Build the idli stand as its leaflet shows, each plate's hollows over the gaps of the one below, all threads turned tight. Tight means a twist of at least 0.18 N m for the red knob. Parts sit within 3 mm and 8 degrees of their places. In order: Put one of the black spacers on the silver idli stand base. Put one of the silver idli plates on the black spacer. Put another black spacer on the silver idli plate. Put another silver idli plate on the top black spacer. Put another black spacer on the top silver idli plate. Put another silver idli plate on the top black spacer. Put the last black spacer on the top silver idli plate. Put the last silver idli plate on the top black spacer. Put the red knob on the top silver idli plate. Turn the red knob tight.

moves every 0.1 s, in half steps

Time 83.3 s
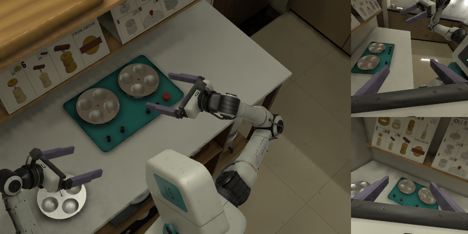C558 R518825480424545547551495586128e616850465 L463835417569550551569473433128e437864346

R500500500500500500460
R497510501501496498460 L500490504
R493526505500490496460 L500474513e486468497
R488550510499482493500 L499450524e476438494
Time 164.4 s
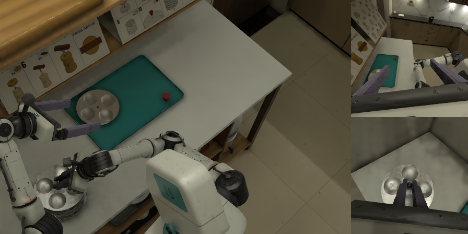C558 R433890420439579505507499600026e531871453 L462796435569550551569473433128e442814353

hold
hold
hold
R512488499
R529478502498500499484
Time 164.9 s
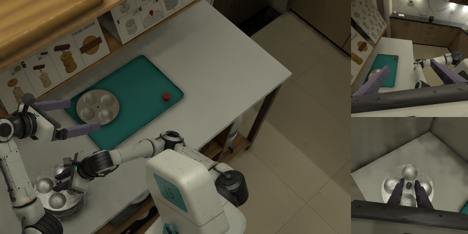C558 R434889420439579505507499600032e531871453 L462796435569550551569473433128e442814353

R546474520493506501500
R556478543488514501500
R553494567481520501500
R544510584477524501500
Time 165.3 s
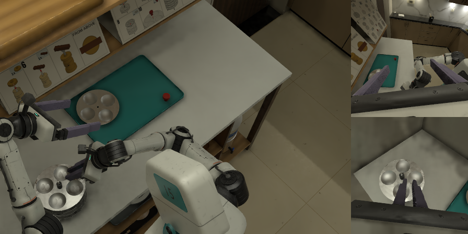C558 R445885429439579503516509598016e541872459 L462796435569550551569473433128e442814353

R540520591475526500500
R540520591475526500500
R540518591475526500500
R540518591475526500500
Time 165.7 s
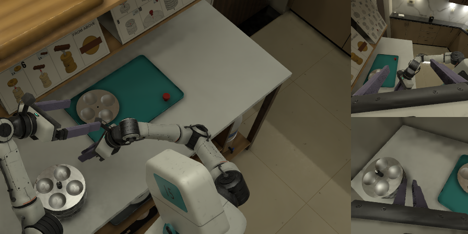C558 R454889449438579500535527590016e558876464 L462796435569550551569473433128e442814353

R540520591477526501500e561514505
R539520589477526501500
R539518589477526501500
R540518591477526501500
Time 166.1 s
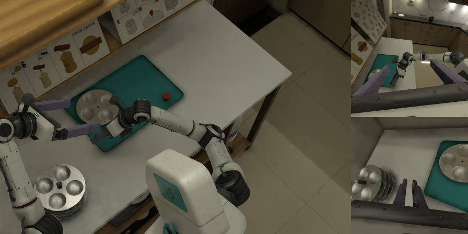C558 R463893469437578497550544574016e570878465 L462796435569550551569473433128e442814353

R540518591474526502500
R540518591474526502500
R540518591477526501500
R540518591477526501500
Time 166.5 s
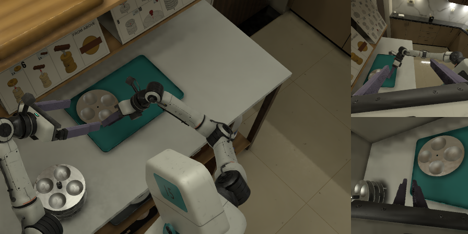C558 R472897489435576494562557553016e578877466 L462796435569550551569473433128e442814353

R540518591477526501500
R538520590477526501500
R537526588477526501500
R535532584477526501500e485498503
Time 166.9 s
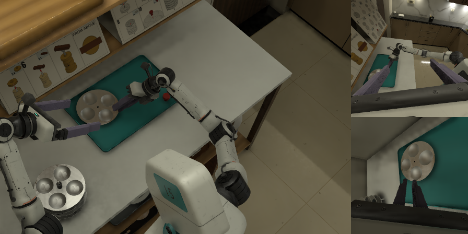C558 R481902509433574493570566528016e580875467 L462796435569550551569473433128e442814353

R528542576478524499500e476498503
R517548561482520500500
R504544539491512500500
R494538515496506498500
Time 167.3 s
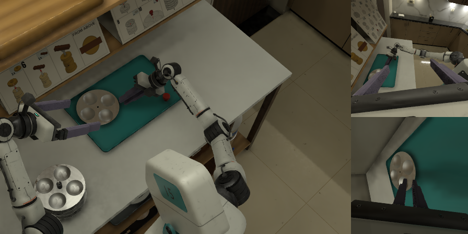C558 R485911522431572492572569509016e575874468 L462796435569550551569473433128e442814353

R494524503
hold
hold
hold
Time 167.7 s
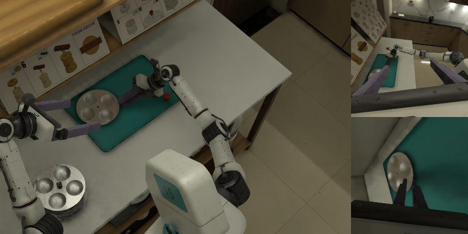C558 R484914523432573492572569508016e573875467 L462796435569550551569473433128e442814353

R494512499501500503500
R489522499
R488524501
R490520502
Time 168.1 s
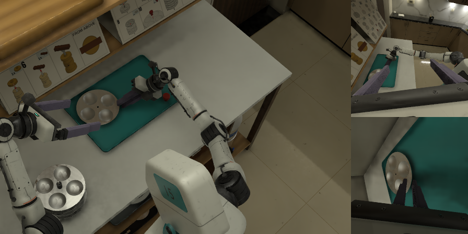C558 R482918523431572493572569508016e572876467 L462796435569550551569473433128e442814353

R494518499
R498514499
R500508500
hold
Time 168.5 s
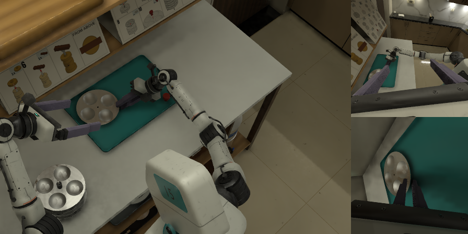C558 R482920523431572493571570508016e571877466 L462796435569550551569473433128e442814353

hold
R500502500
R500498500500500500500
R497498501
R491498500
R474498498
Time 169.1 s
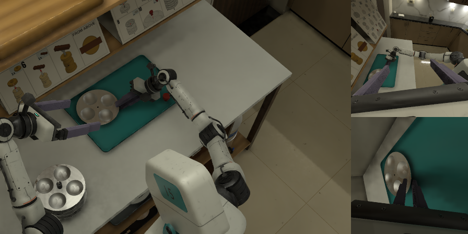C558 R481920523431572493571570508016e571876466 L462796435569550551569473433128e442814353

R460500495
R457500495
R463500496
R476498499501502503500
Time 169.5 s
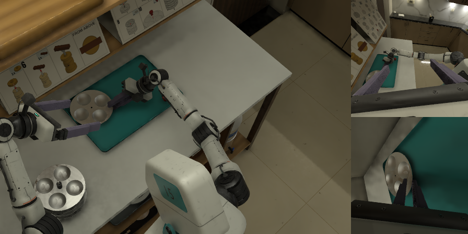C558 R472920522431572492571570508016e563875466 L462796435569550551569473433128e442814353

R489498499499500506500
R496498500499500515500
R494494499498500526500
R494496499496500529500
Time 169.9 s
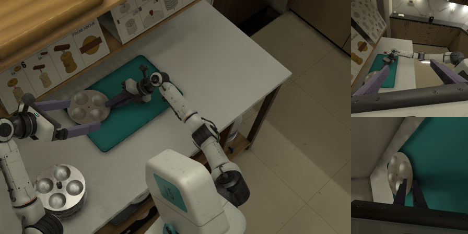C558 R470919522423563492563577507016e565877465 L462796435569550551569473433128e442814353

R492496498497500528500
R489496499499500524500
R489494499498500521500
R494486499498500517500
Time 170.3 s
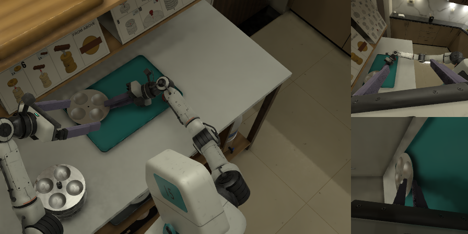C558 R468918521413548491547588505016e565881463 L462796435569550551569473433128e442814353

R496480500500500513500
R496476500499500511500
R496476500499500511500
R494476499
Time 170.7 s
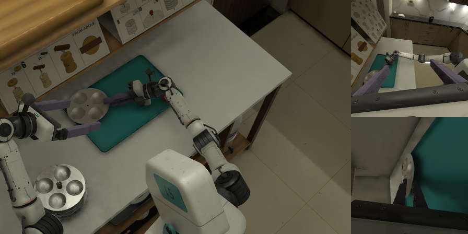C558 R467914521409539490539592505016e565882462 L462796435569550551569473433128e442814353

R494478499500500504500
R498486499
R500496500
hold
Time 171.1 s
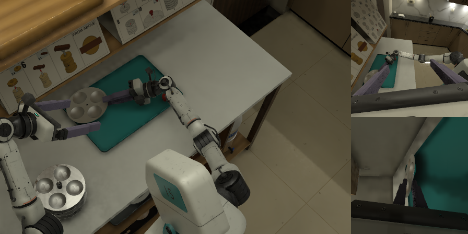C558 R467911521408537490537593504016e566882462 L462796435569550551569473433128e442814353

R500500500500500500484
hold
hold
hold
hold
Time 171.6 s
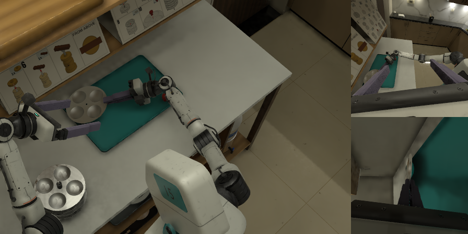C558 R467910521407537490536593504003e566882462 L462796435569550551569473433128e442814353

hold
hold
hold
hold
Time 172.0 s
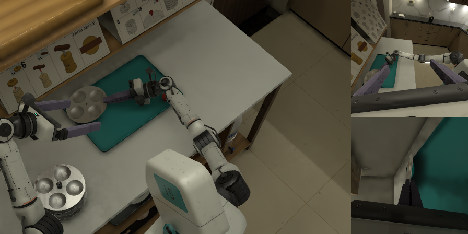C558 R467910521407536490535593504002e566882462 L462796435569550551569473433128e442814353

hold
R500492500499500502500
R503478499499500511500
R506458501499498520500
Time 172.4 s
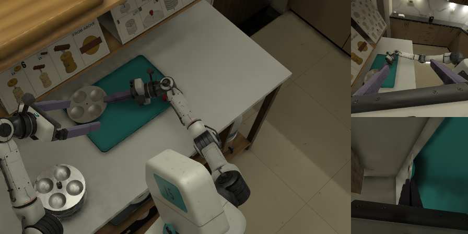C558 R467909521406532490532595503002e566883462 L462796435569550551569473433128e442814353

R508436502497498530500
R509430500496500537500
R509436500496500534500
R508448502497500528500e489508492
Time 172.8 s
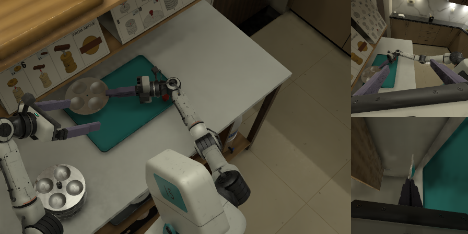C558 R469895521401509489509600501002e567885460 L462796435569550551569473433128e442814353

R506464501499500520500
R503482499499500511500
hold
hold
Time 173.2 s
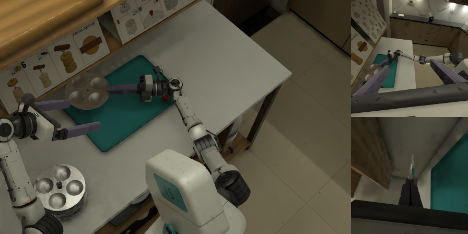C558 R470890521401500489500600500002e566886459 L462796435569550551569473433128e442814353

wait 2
B499500499
B490500489
B476501474
R507496499 B464501460
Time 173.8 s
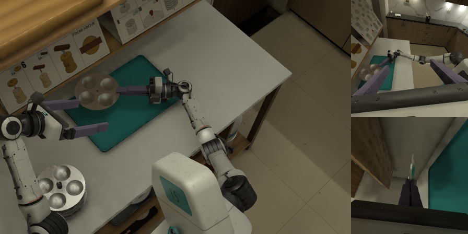C558 R484890521400500494500600500002e573886456 L471797435572550547565473429128e446814353

R509494500 L510496498 B461501457
B468501466
R496502500 B484501483
R489502499 L489502499
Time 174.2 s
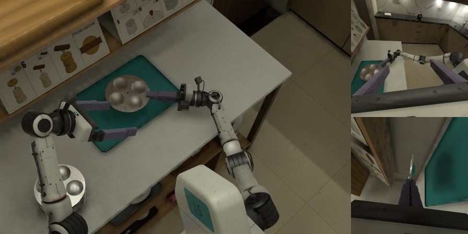C558 R509890518400500503500600500002e595886443 L489796433576551541559474424128e457814355

hold
hold
hold
hold
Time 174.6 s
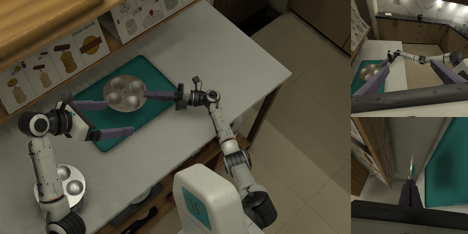C558 R507890518400500503500600500002e593886444 L487796434576550542559473424128e456814355

hold
hold
R490496485
R475492466
R459488444499498502500
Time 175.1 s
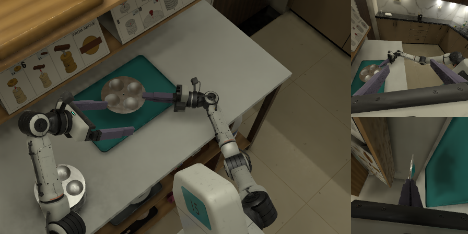C558 R504889515400500503500600500002e594889441 L487796434576550542559473424128e456814355

R449482430499496502500
R441482419501494503500
R438482415e494536460
R440480412499496502500e494532460
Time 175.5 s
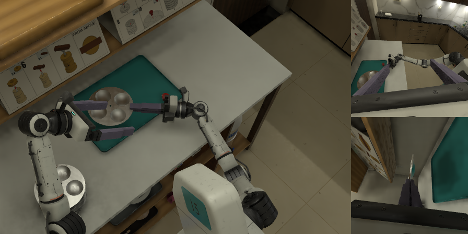C558 R492886498400500500500600500002e595898433 L487796434576550541559473424128e456814355

R444480409500494500500e496528464
R449482408e497526467
R453484405499496502500e498524465
R457484402499496502500e500522466
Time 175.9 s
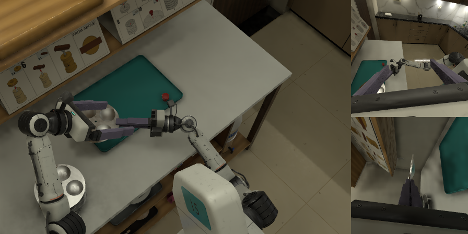C558 R480882478400500498500600500002e595903425 L487796434576550541559473424128e456814355

R459486402501494503500e499520468
R462488401e497518467
R464488402500496500500e493518467
R462488401500496500500e488516467
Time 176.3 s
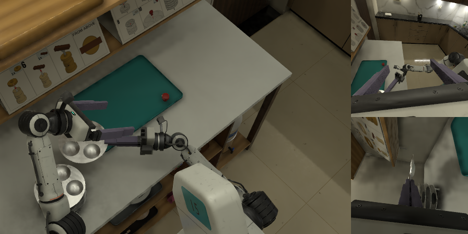C558 R471879456400500495500600500002e594908417 L487796434576550541559473424128e456814355

R459492402499494502500e480516465
R456498404
R453502405500496500500
R454504412502496501500
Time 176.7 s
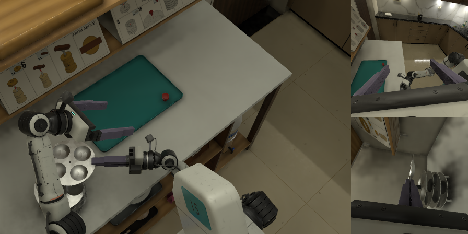C558 R462879435400500493500600500002e589911409 L487796434576550541559473424128e456814355

R459510424501496503500
R471518444
R483522464500498500500
R491514482
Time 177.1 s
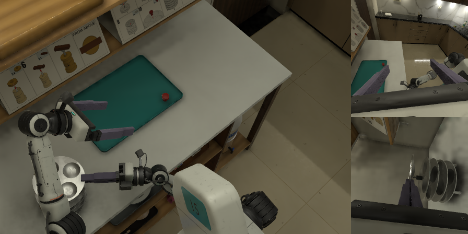C558 R455882422400500491500600500002e585913401 L487796434576550541559473424128e456814355

hold
R500500500
hold
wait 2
R499500506499494502500
